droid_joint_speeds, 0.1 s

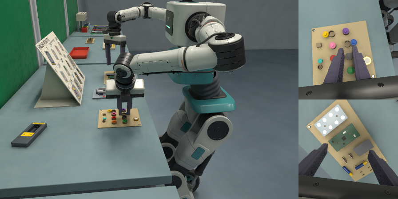R joints 100 63 -101 117 -88 85 5, 400 -279 880, 0 0 -100, 75 -66 0, 98. L joints 36 87 -51 118 -69 61 -66, 348 273 835, 3 -54 -84, -100 -6 0, 20. Torso joints 315. Base. Camera 334 1197 1252, -8 -93 -37, -100 8 2

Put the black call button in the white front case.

[0.00, 0.00, 0.00, 0.00, 0.00, 0.00, 0.00, 0.23, -0.03, 0.00, -0.02, 0.00, -0.02, -0.04, -0.02, 0.87, 0.000, 0.000, 0.000, 0.00]
